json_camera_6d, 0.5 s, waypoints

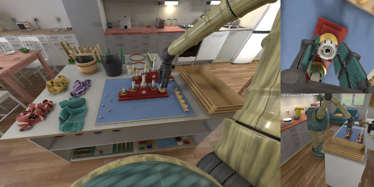R 176 -75 781, 0 73 68, 22 67 -71, 41. Base. Head -20 43. Camera 593, 0 -73 -68
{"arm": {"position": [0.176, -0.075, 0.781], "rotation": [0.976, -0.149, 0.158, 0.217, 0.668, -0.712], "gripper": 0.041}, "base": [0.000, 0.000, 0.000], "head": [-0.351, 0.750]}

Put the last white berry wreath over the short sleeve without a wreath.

{"arm": {"position": [0.176, -0.047, 0.807], "rotation": [0.976, -0.150, 0.158, 0.217, 0.669, -0.711], "gripper": 0.038}, "base": [0.000, 0.000, 0.000], "head": [-0.350, 0.750]}
